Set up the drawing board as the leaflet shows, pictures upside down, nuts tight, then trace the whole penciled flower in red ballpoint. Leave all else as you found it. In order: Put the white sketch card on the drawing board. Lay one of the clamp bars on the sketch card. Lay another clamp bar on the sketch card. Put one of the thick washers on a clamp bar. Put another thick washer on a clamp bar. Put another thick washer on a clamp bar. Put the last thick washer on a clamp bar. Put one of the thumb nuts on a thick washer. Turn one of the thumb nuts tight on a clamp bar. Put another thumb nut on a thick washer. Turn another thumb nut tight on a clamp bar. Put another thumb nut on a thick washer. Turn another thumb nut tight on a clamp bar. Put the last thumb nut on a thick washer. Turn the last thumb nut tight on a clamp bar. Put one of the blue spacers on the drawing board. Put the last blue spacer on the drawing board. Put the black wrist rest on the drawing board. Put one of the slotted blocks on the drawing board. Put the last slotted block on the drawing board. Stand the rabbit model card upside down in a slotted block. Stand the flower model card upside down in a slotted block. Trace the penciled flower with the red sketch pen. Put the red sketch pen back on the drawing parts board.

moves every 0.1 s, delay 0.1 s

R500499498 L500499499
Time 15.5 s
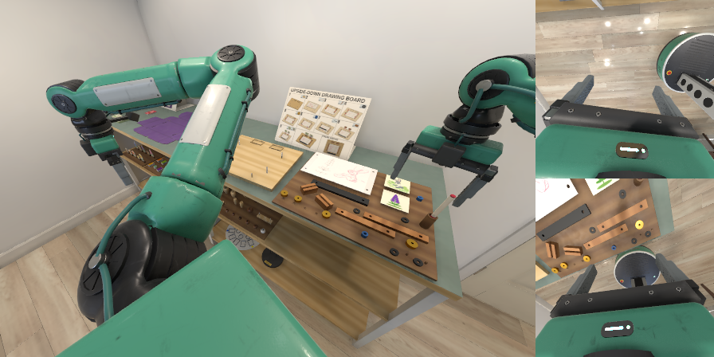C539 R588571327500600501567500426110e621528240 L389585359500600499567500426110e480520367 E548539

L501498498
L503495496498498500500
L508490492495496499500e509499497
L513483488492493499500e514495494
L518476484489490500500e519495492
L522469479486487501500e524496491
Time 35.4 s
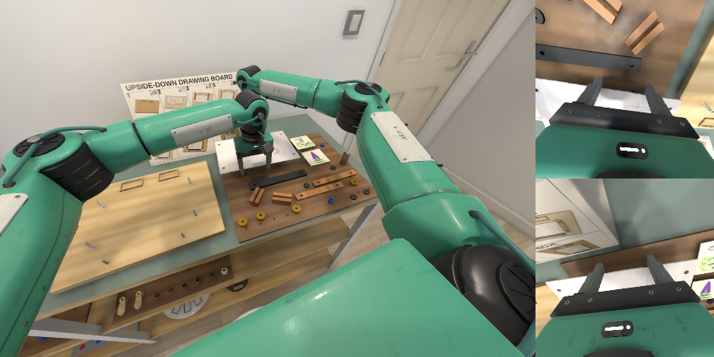C546 R484606417500600501596500529080e557550358 L489608362498600503404499472080e412552305 E477546

R494494465497515500500 L464492483503515500500
R494496467497516500500 L463494487503516500500
R495498468496516500500 L464495491503517500500
R495498469496517500500 L465495493503517499500
R494498469497517500500 L466496495503517499500
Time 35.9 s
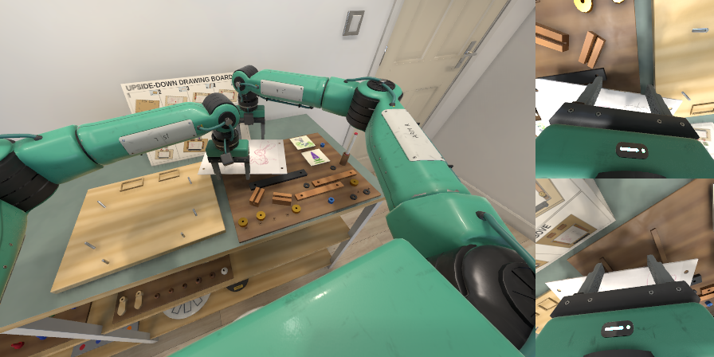C546 R483603405500600499600500501081e563548357 L473605351499600503400499500080e393551297 E477546

R494498469497516501500 L467496496503517499500
R493499468497516501500 L469497498503517499500
R493499468497517501500 L470497499503517499500
R492499468497517501500e502496499 L472497500503517499500
R491498468498516502500 L473497501503517498500
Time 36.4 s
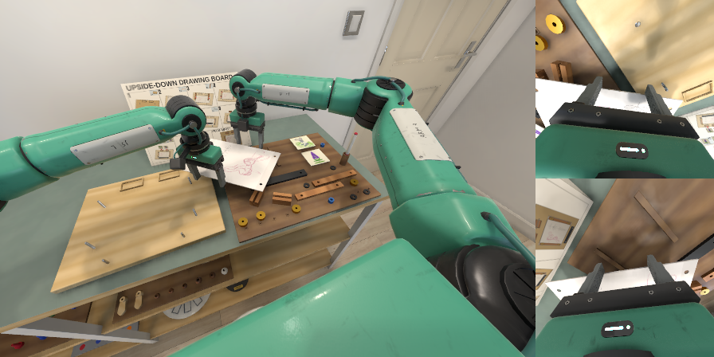C546 R482603392500600499593499464081e567547357 L453604346500600503407499537080e378552288 E477546

R490498468498516502500 L474498502503517498500
R489499467498517502500 L475498503502517498500
R489499467498517502500 L477498504502517499500e488501489
R488499467498516502500 L479498504502517499500e489500489
R486498467498517502500 L480498504502517498500
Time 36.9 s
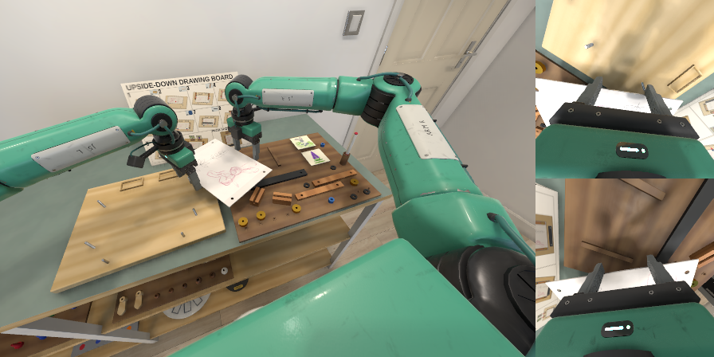C546 R480603380499600499578500437080e570545356 L439604346501600502423499564080e369553280 E477546

R485499467498517502500 L481499505502517498500
R484498468499517502500 L482498506502517498500
R484499467499517502500 L484499506502517498500
R483499467499517503500 L485499506502517498500
R481499468499517503500 L487499506501517498500
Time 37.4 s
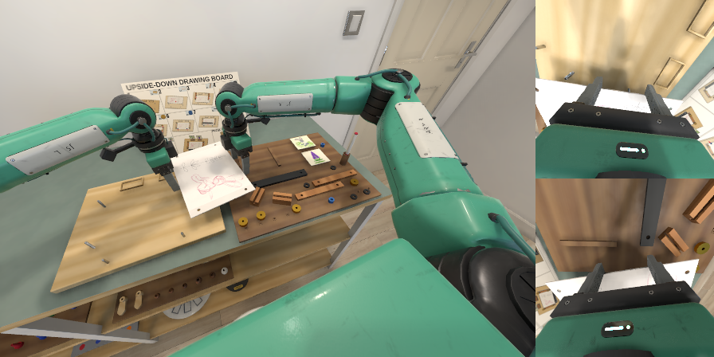C546 R476604366499600499552500415081e568543356 L426604348502600502449499586080e364554274 E477546

R480498469499517502500 L488498506501517498500
R479498469499517502500 L489498506501517498500
R478498469499517503500 L491499505501518498500
R478499470500517503500 L493499505501518498500
R477499471500517503500e475493499 L494499505501518498500
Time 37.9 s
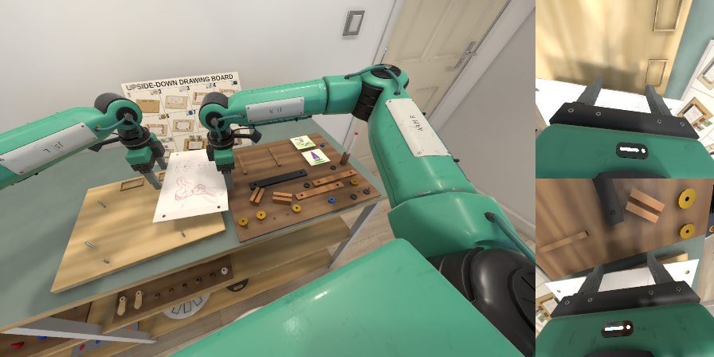C546 R468604350498600500517500402081e560541357 L415604351502600500484500599080e362555272 E477546

R475499472500518503500e475494499 L495500505501518498500
R474498472500518502500e472497499 L496500504500518498500
R473498473500518502500e471497498 L497500503500518498500
R473499474501518503500e469495496 L498500503500518498500
R472499475501518503500 L499500502500518498500
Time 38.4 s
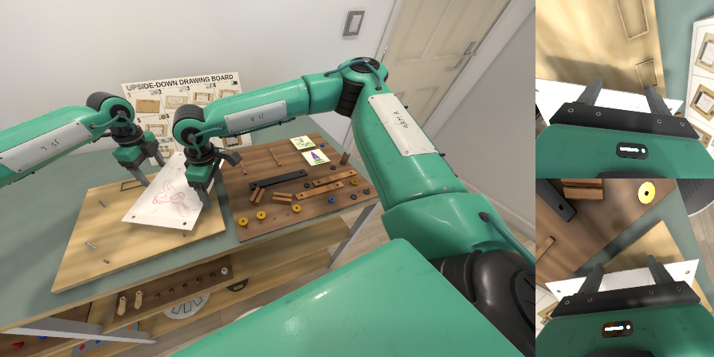C546 R457605335499600500483500401081e547537356 L409605354502600500518500598080e362556272 E477546

R471498477501517502500 L500500501499518499500
R470499478501518502500 L501500500499518499500
R469499479501518502500 L502500499499518499500
R469499480501518502500 L503500499499518499500
R468498481501518502500 L504501498499518499500
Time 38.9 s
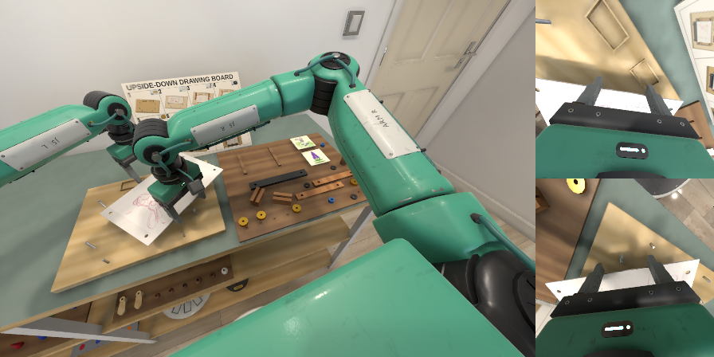C546 R444605322499600501451500413081e530535352 L405605356502600499550500587080e362556272 E477546

R468498483502518502500 L504501496499518499500
R468499485502517502500 L504500495499517499500e501498501
R470499488502516502500 L504500494498516499500
R474499491502513502500 L505500494498514499500
R478498494502511502500 L505501494498511499500
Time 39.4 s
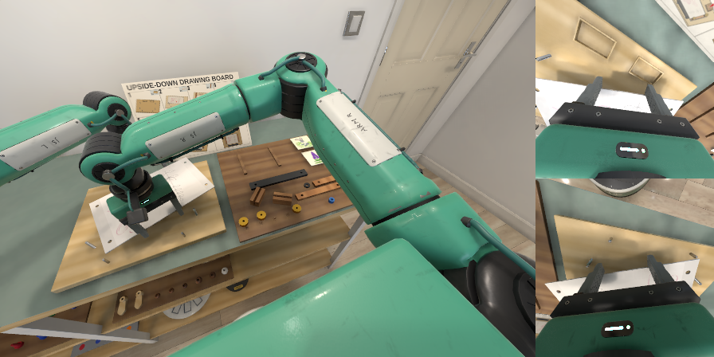C546 R430606311500600501426500433081e514534346 L404606357501600500575500566080e363556272 E477546

R480498496502510502500 L505501493498510499500
R480498497502510502500 L505500492498510499500
R480499497502510501500 L505500492498510500500
R480499498502510501500 L505500492498510500500
R481499499502510501500 L505501491498510499500
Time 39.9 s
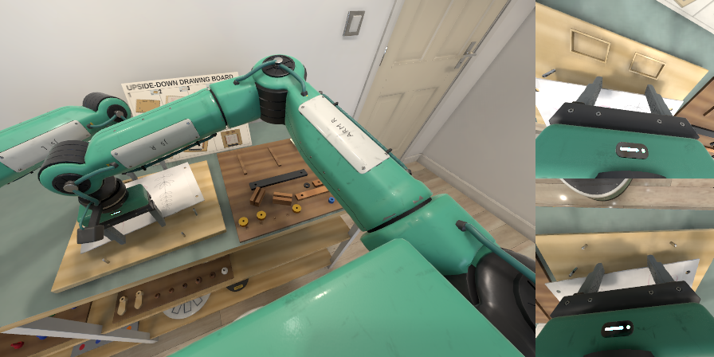C546 R420606306500600501413500450080e504534341 L404606356500600500587500549080e362556272 E477546

R482498499502509501500 L504501491498509499500
R488498502502506502500 L504500492498506500500
hold
hold
hold
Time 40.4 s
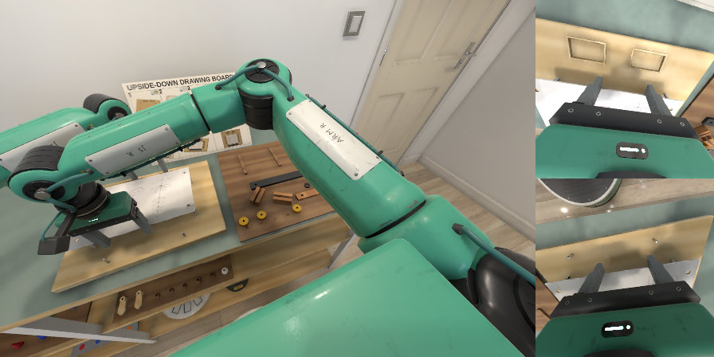C546 R413606303500600501407500462080e498535337 L405606355500600500593500536080e362556271 E477546

hold
hold
L503500494
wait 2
R502500509502499501500 L505503496497499500500
R505502510501498502500 L507506497496498500500
R505505510 L507510497
R502508508 L506511495
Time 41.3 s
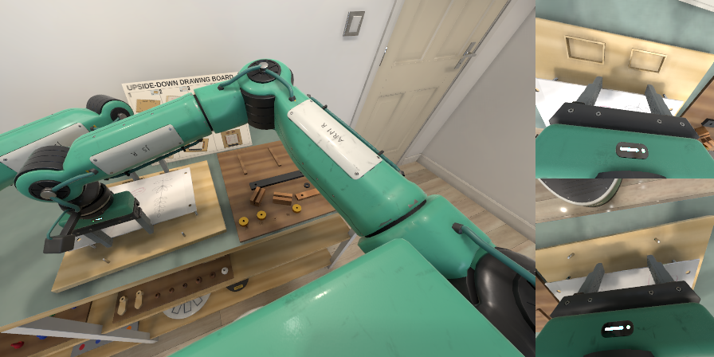C546 R414607303499600500408499461080e499535338 L405608355499600499593501537080e363557272 E477546

R499507506 L504509494
R498505506 L503505494
R499503507 L503504494
R499503507 L504505495
R499503507 L503505495
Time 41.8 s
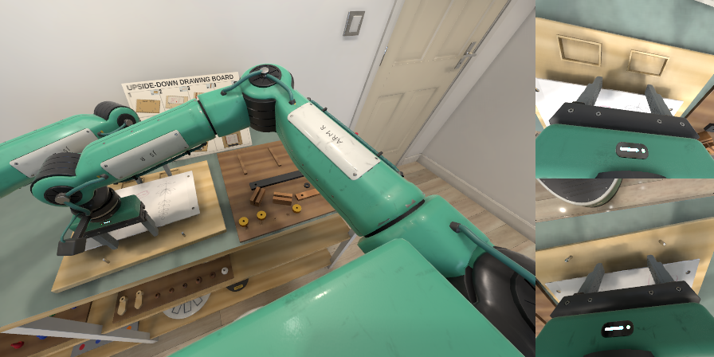C546 R415611303499600500408499461080e499537339 L406612355499600498593502537080e363559273 E477546

R499503507 L503504494
L503502494
L504501494
hold
hold
R499503507 L503505494
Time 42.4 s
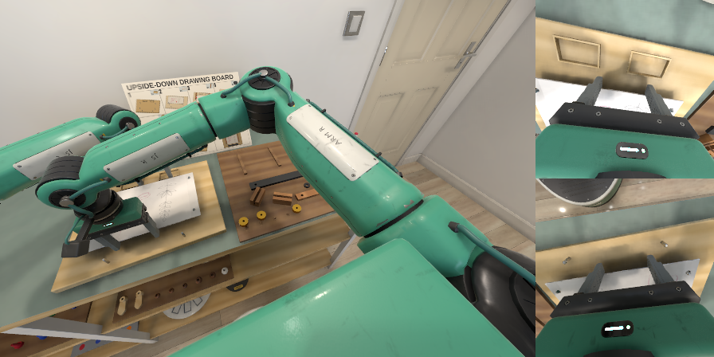C546 R415613304499600500408499461080e499538339 L406614355499600498593502538080e363559273 E477546

R499508507 L503510494
R499508507 L503510494
R499505507 L504506495
R499503507 L504504495
R499502507 L504503494
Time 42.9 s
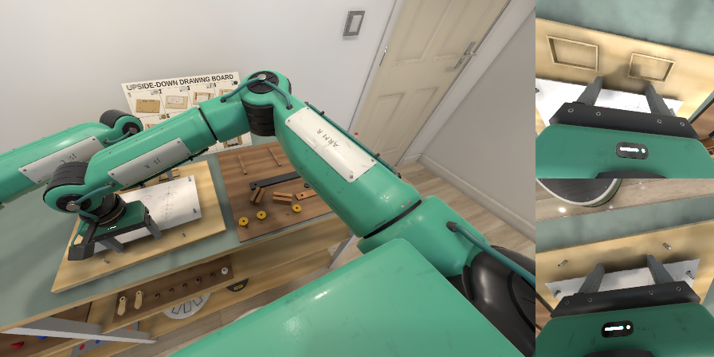C546 R415616304499600499408499461080e499540339 L406617355499600498593502538080e363561273 E477546

L503502494
hold
hold
R499498505 L501499498
R500498502 L499498500
R501499499
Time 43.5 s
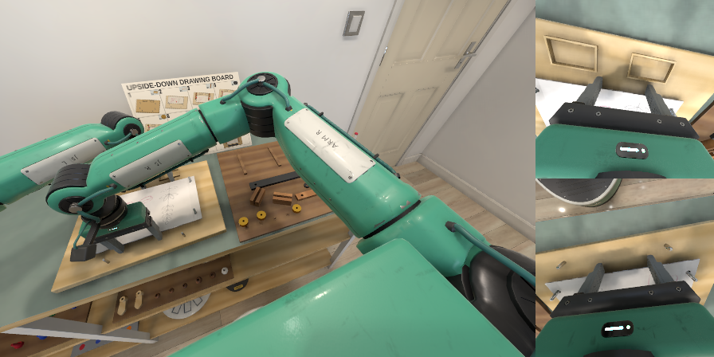C546 R415617304499600500408499461080e498540339 L406618355499600498593502538080e363562273 E477546

R501499496 L500498499
R501499496
R501498497 L501497500
R502493499 L501489500
R502488500 L501477500
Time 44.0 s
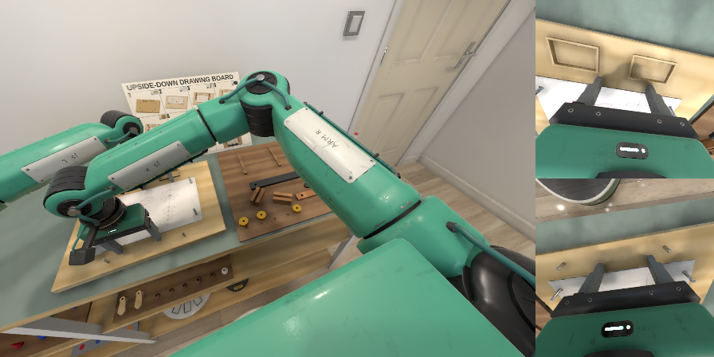C546 R415617303498600501408499461080e498540338 L405617356500600496593502538080e363561273 E477546

R502484500 L501462499
R504481500500499500460 L501451498500500500530
R506477501500499500460 L500445495500499500500
R509475503500498500461 L498444491500498500500
R515478505500497500500 L495447483500496501500
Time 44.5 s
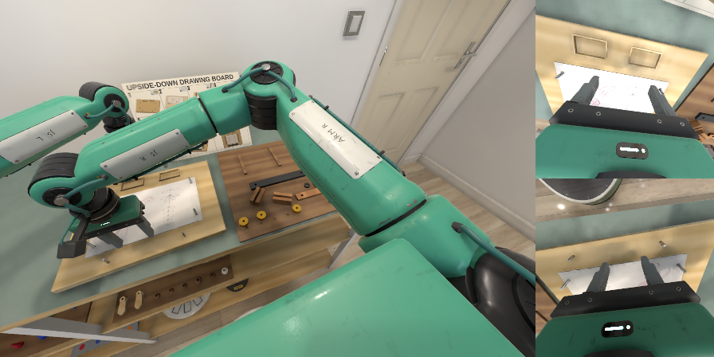C546 R416609303498600501409499460049e500535339 L405598355500600496592502539103e363552273 E477546

R521482506500495500500 L492453474500493501500e490470480
R527486508500494500500 L487471462500490500500e482474468
R530488509500493500500 L483488452500488500500e475489458
R531492510500492500500 L481503447499487500500e473503454
R531494511500492499500 L481510447499486500500e475508453
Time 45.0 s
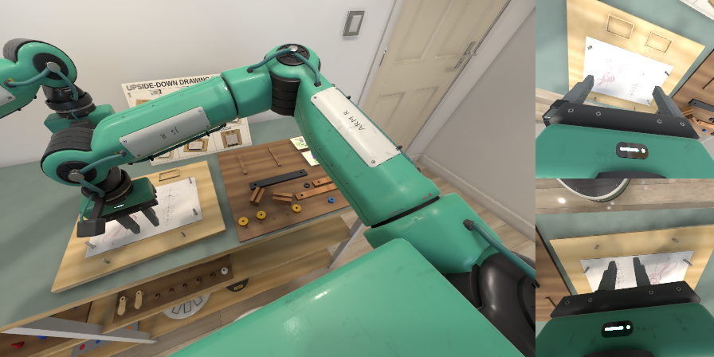C546 R427600307497600501413498451031e511530344 L398579339499600497586502551110e355541259 E477546

R532495511500492499500 L481512448500486500500e478511452
R532495510500493500500e530496510 L481512447500486501500e481511449
R532495510500493500500 L481512446499486501500e483511447
R532494509500492499500 L482512447499486500500e487510447
R532494510500492499500 L481513447500486500500
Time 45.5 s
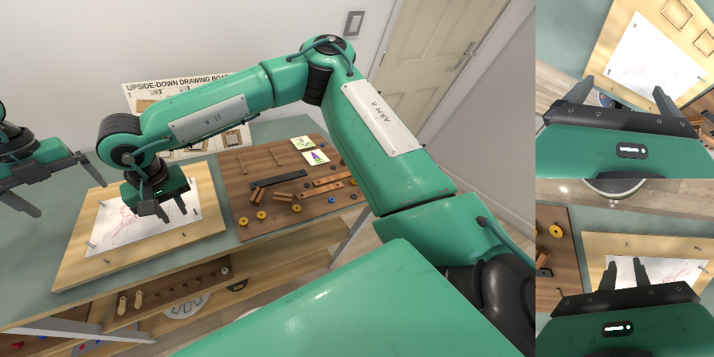C546 R442597312497600501420499441031e528528350 L389584314499600498572502570110e344545231 E477546

R532495510500492500500 L481512447500486500500
R532495510500492500500 L481512447500486500500
R532495510500492499500 L481512447500487500500
R532495511500493499500 L481512447499487500500
R532495510500493500500 L481512447499486500500
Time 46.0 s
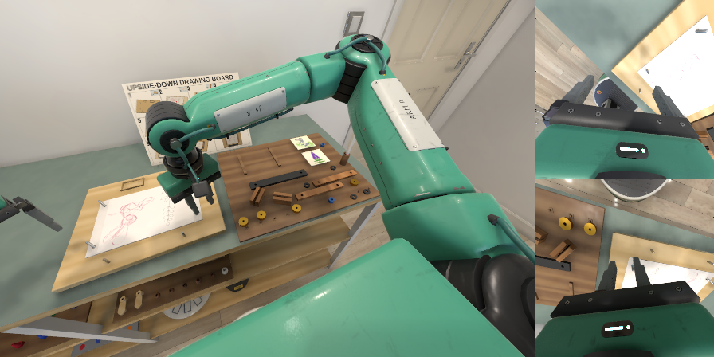C546 R460595318498600501430499428031e545528354 L377592284500600499550501587110e341553199 E477546

R532495510500493500500 L481511448500486501500
R531495510500492499500 L481511447500486501500
R531495510500492499500 L481511447500486500500
R530496510500493500500 L481511447499487500500
R529500509500493500500e531502496 L481511448499487500500
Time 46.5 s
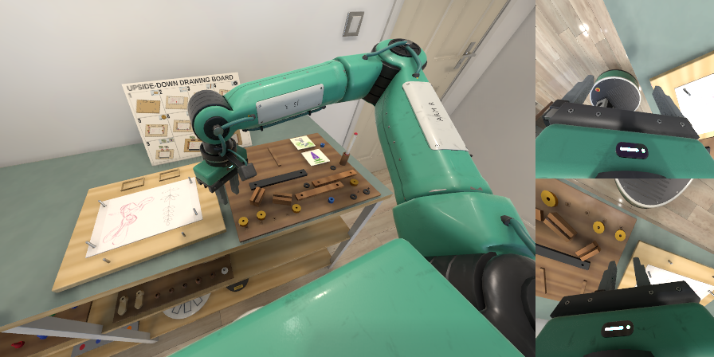C546 R474593323498600501440500420031e564530355 L367598259500600499528501596110e351561165 E477546

R527503508500494499500e526503496 L481511448500486501500
R524506507500495499500 L481512448500486501500e539513453
R521508506500495500500 L481511448500486500500e541512457
R517512506500496500500 L482511449500487500500e542504460
R513514504500497500500 L482512451500487501500
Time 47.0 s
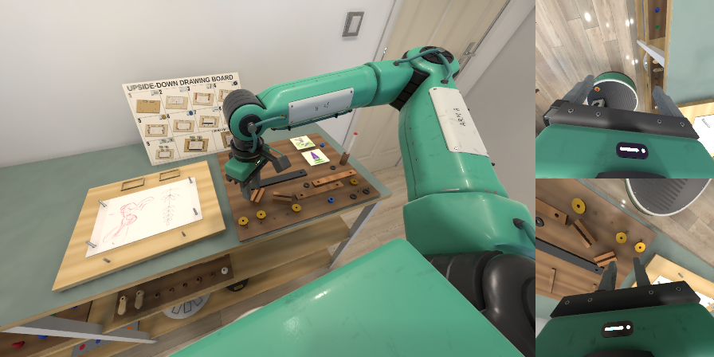C546 R489595328498600501450500413031e579533353 L355605229501600500501500600110e371567138 E477546

R509514502500498500500 L484513456500488501500
R506512502 L486515463500490500500
R504512501500499500500 L491517474500494500500
R503511500 L495515484499496500500e512502492
L498509493e503503499
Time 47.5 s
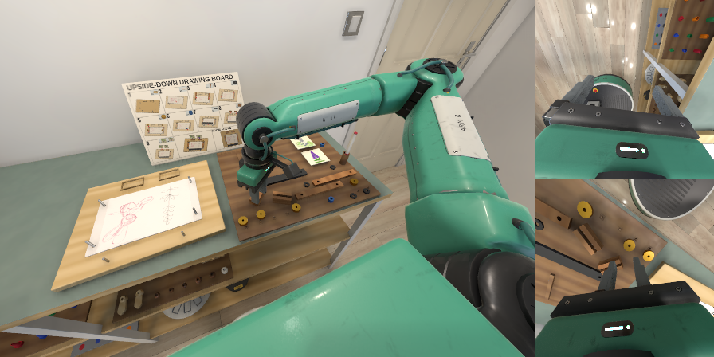C546 R493601330498600500453500412031e583538353 L347612209501600500482500598110e389567124 E477546

R501502500
R501500500 L501499500
hold
hold
hold
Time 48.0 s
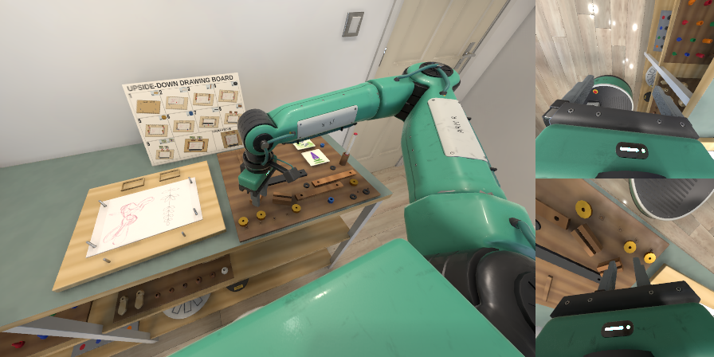C546 R493604330498600500454500411031e583539353 L346616206501600500480501598110e390568124 E477546

L502499500
R502499500 L503499500
hold
R502500500 L502498500
hold
L501499500
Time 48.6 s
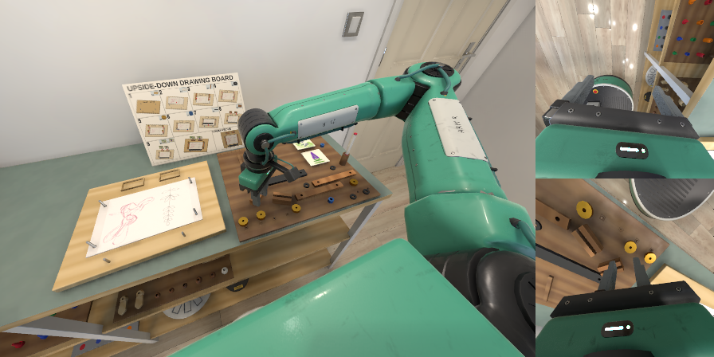C546 R493604330498600500454500411031e583539353 L346616206501600499480501598110e390568124 E477546

B499503503
B496515513
B492530525
R497498497501500499500 L497502496501500500500 B488542535
B487546539
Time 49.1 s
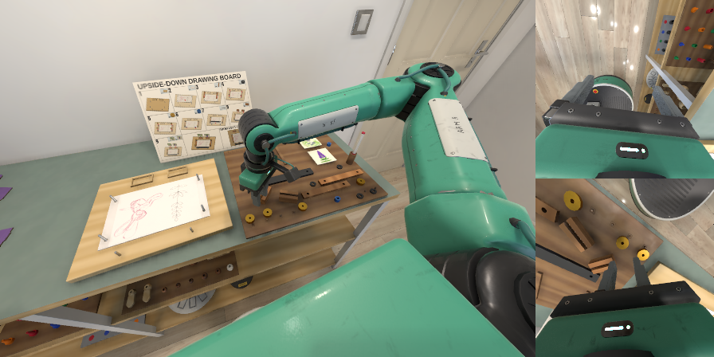C546 R493604330498600500454499411031e582539352 L346615206500600499480501598110e388568122 E477546

B488543536
B491531527
B496515513
hold
hold
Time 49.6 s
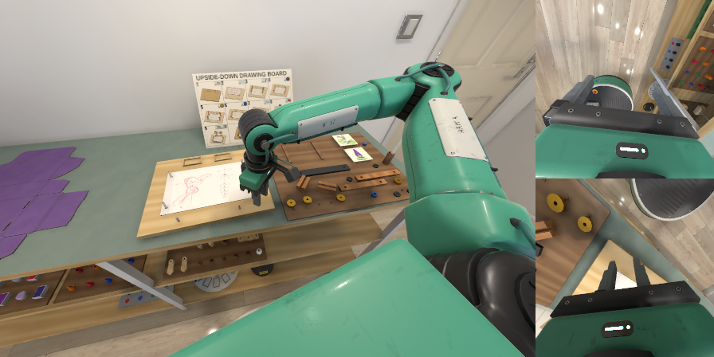C545 R494604331499600501454501411031e585539355 L347616207501600500480500598110e392568125 E477546

hold
hold
R499498497
hold
hold
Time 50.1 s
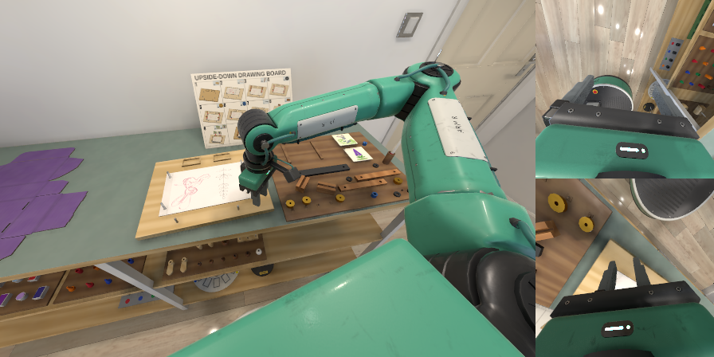C546 R494604330499600501454500411031e583539354 L346616206501600500480500598110e391568124 E477546

hold
L501499500
hold
R504496500 L501499499
R509489502500498500500
R519486506500495500500
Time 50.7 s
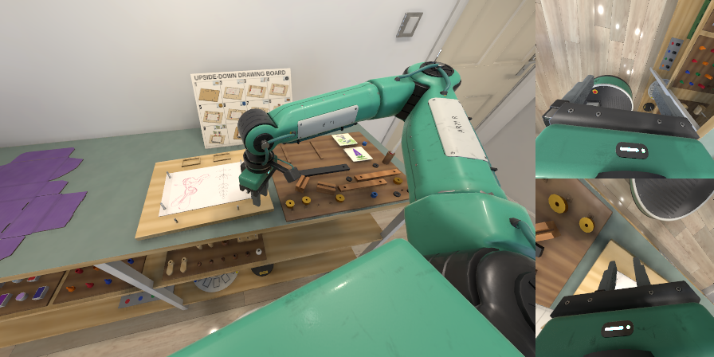C546 R494604330499600501454500411031e584539353 L346616206501600500480500598110e390568124 E477546

R534490511500492500500
R546495515500489500500
R552500516500487500500
R554504517500487500500e555514469
R553505517500487499500e553513466
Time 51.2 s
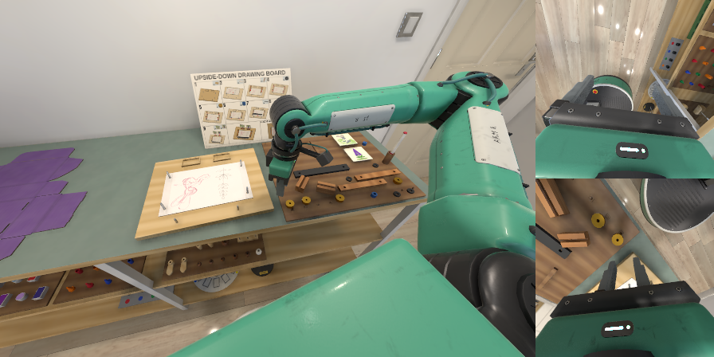C546 R512600337499600501469500405031e605543344 L346616206500600500480500598110e390568124 E477546

R553505517500487499500
R553505517500487499500
R554505517500487499500
R553505517500486500500
R553505516500486500500
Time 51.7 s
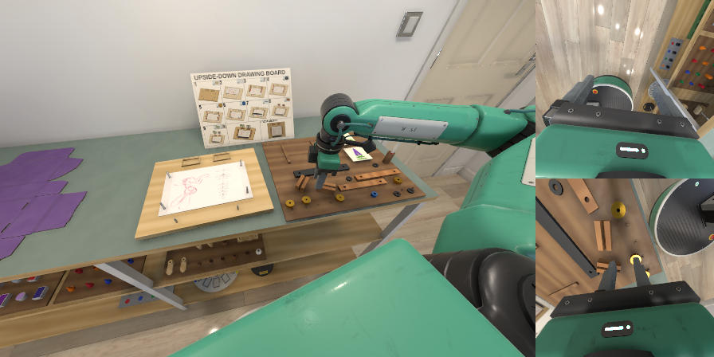C546 R540603346499600500492500400031e630551324 L346615206500600500480500598110e390568124 E477546

R551506516500487499500
R547507515500489499500
R542510514500490499500
R534513510500491499500
R521515506500494500500
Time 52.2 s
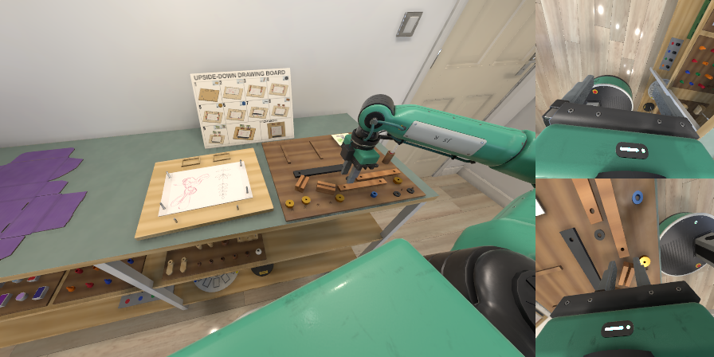C546 R566607354499600500515500401031e644559305 L346615206500600500480500598110e390568124 E477546

R511512503
R505506501
hold
hold
hold
hold
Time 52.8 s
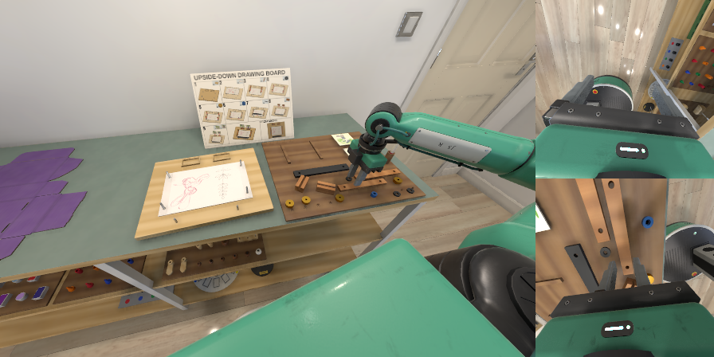C546 R572612356499600500520500402031e646560301 L346615206500600500480500598110e390568124 E477546

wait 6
R499500499
hold
hold
hold
R500505498
R499511498501500499500
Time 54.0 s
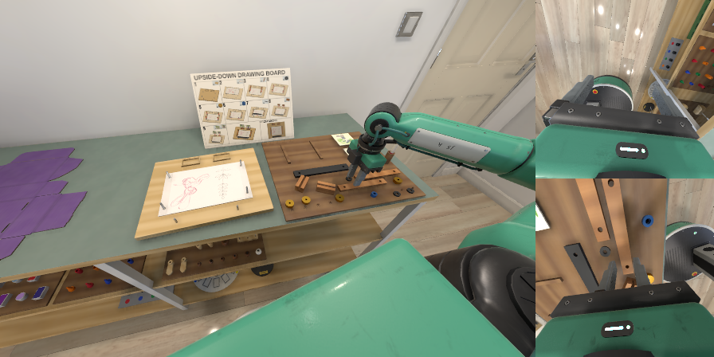C546 R572612356499600500520500402031e646560301 L346615206500600500480500598110e390568124 E477546

R499515498
R499516499
R500513499
R500509499
hold
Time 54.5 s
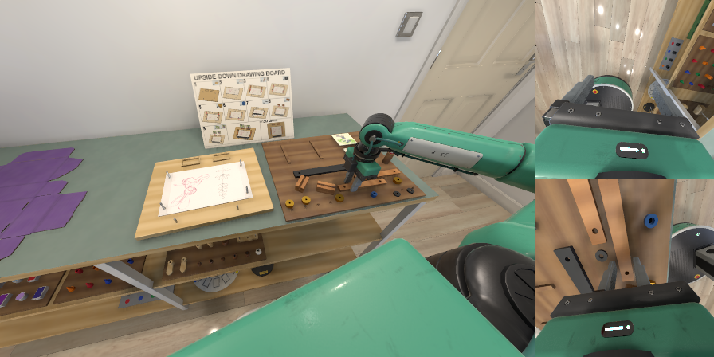C546 R571619356501600500520500402031e645560301 L346615206500600500480500598110e390568124 E477546

hold
R501499499500500500469
hold
hold
hold
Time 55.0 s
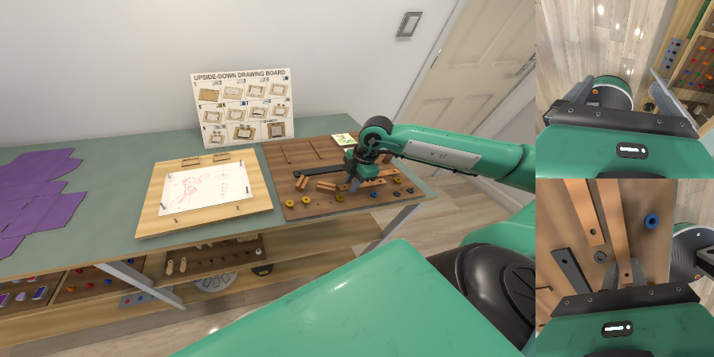C546 R571620356501600500520500402023e645560301 L346615206500600500480500598110e390568124 E477546

R500498500
R500489500
R499479500
R491468499500502500500
R481463500500505500500
R465470500500509500500e483488531
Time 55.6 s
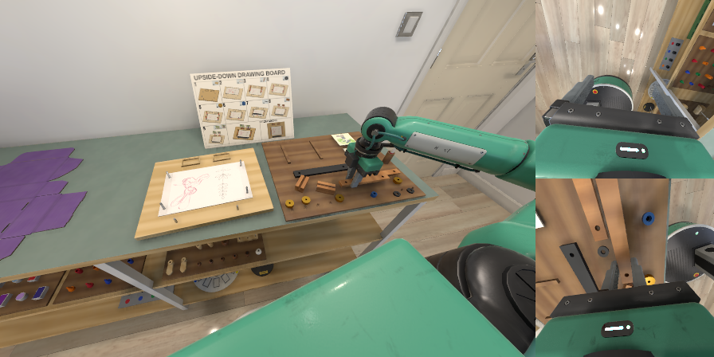C546 R569612356500600500519500402023e645560303 L346615206500600500480500598110e390568124 E477546

R453482500500513500500e475483540
R446492501500515500500e469482546
R445497501501515500500e465483545
R444499500500515501500
R445499501500515501500
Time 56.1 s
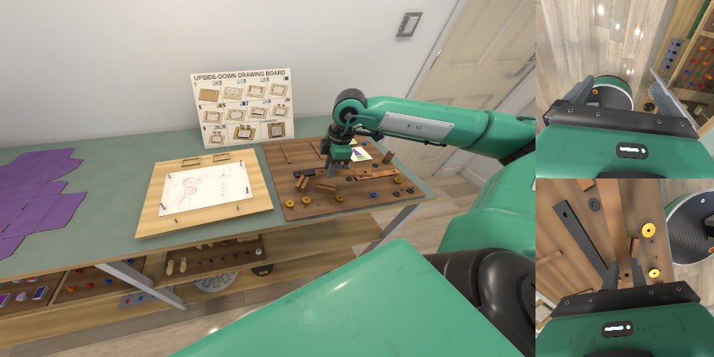C546 R545604356501600500496500400023e631552323 L346615206500600500480500598110e390568124 E477546

R445499500500515501500
R445500500501515500500
R445500500501515500500e451487533
R445499501500515501500e449488529
R445499501500515501500e447491526
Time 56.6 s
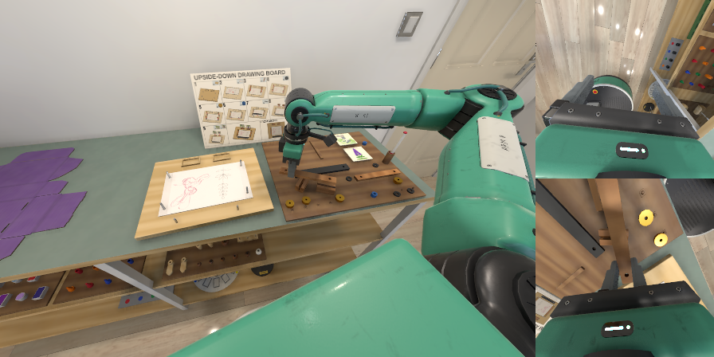C546 R516604357501600500469501405023e607545344 L346615206500600500480500598110e390568124 E477546

R445500501501515501500e446494523
R445499500501515501500e445493519
R446499500500515500500e446493515
R446499501500515500500
R446499501501515501500
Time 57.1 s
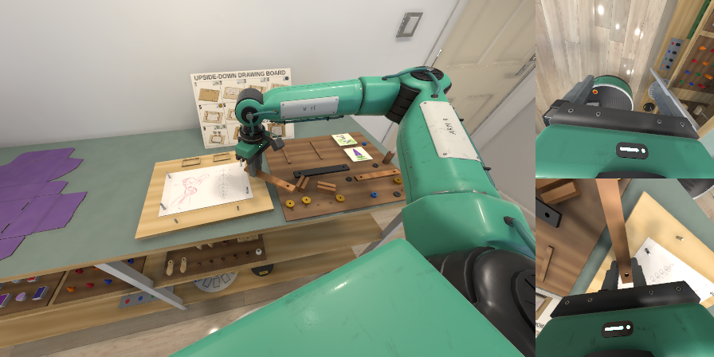C546 R486604358501600500443500418023e578541355 L346616206500600500480500598110e390568123 E477546

R446500501501515501500
R446499501501515501500
R446499501500515501500
R445499501500515501500
R446500501501515500500
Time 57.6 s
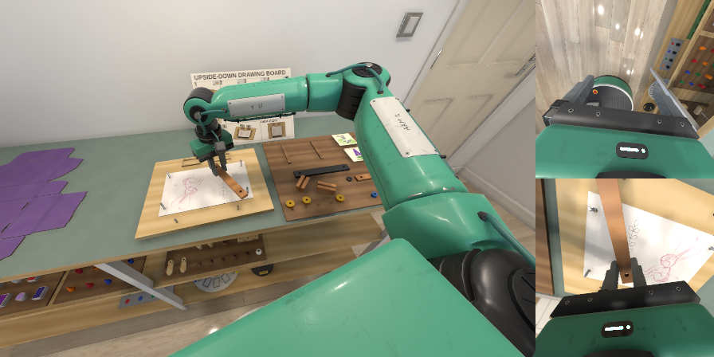C546 R457604359500600500423500437023e549541357 L346616206500600500480500598110e391568123 E477546

R446499501501515500500
R447499501501515501500
R448499501500515501500
R452501501500514501500
R458502501501512501500
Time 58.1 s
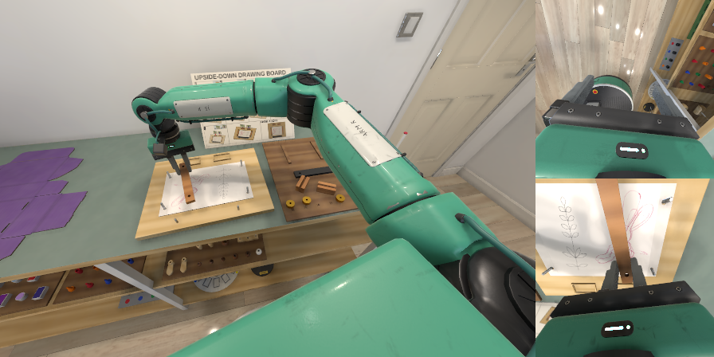C546 R430604359501600500409501458023e519543351 L346616206500600500480500598110e391568123 E477546

R468503502501509501500
R480504502501506500500
R492503502
hold
R501499500500500501500
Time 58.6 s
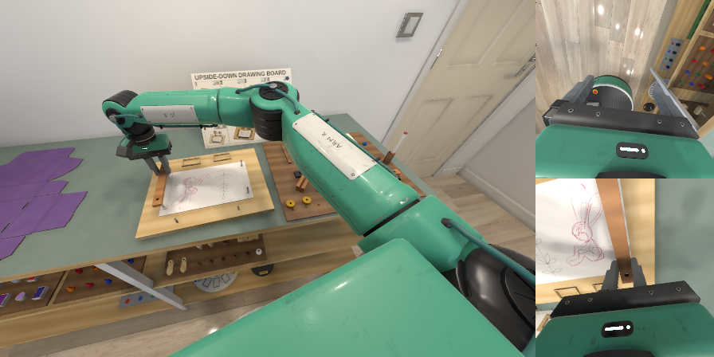C546 R412606360501600500403501474023e503546344 L347616206500600500480500598110e391568123 E477546

hold
hold
hold
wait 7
R503498500
hold
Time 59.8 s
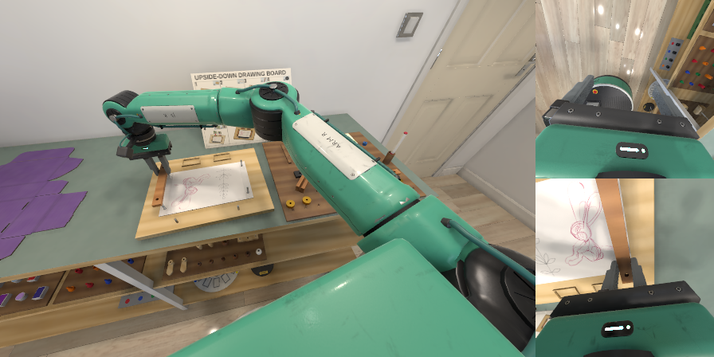C546 R412606360500600500403500475023e503546344 L347616206500600500480500598110e391568123 E477546

hold
hold
R501500499
R502502500
R503504501
R503504501
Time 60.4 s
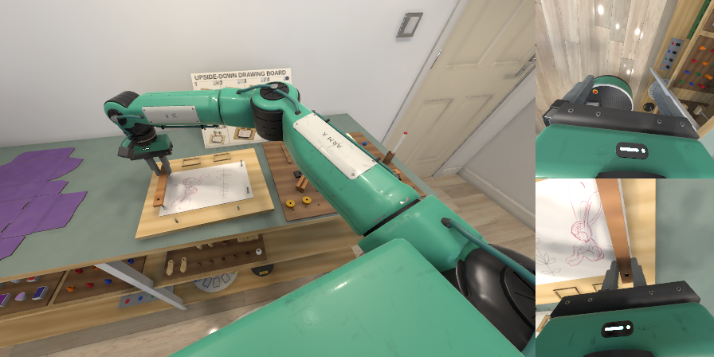C546 R412606360500600500403500475023e504546344 L347616206500600500480500598110e391568123 E477546

R502504500500501500500
R501504500
R501505500
R501505499
R502504499
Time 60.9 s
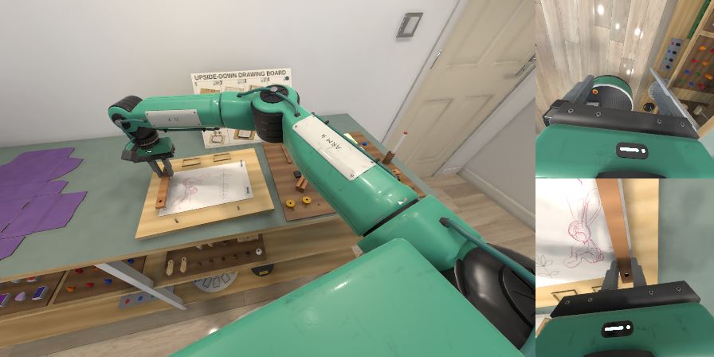C546 R413610361500600500403500475023e504547345 L347616206500600500480500598110e391568123 E477546

R502504500
R501505500
R501505500
R501504499
R502504499
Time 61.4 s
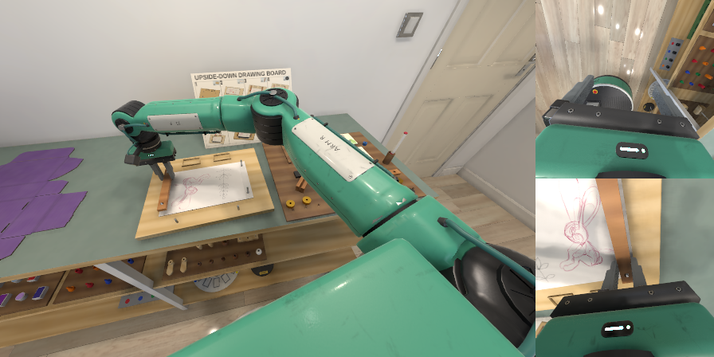C546 R413613361500600500403500475023e504549345 L347616206500600500480500598110e391568123 E477546

R502504499
R501504500
R501505500
R501505499
R502503499
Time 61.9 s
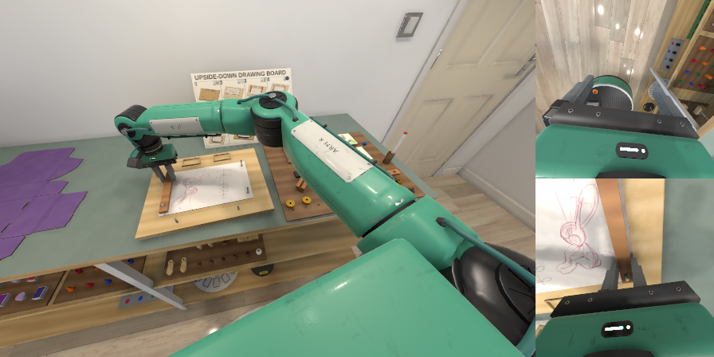C546 R413615361500600500403500475023e504551345 L347616206500600500480500598110e391568123 E477546

hold
hold
R501499500500500500512
hold
hold
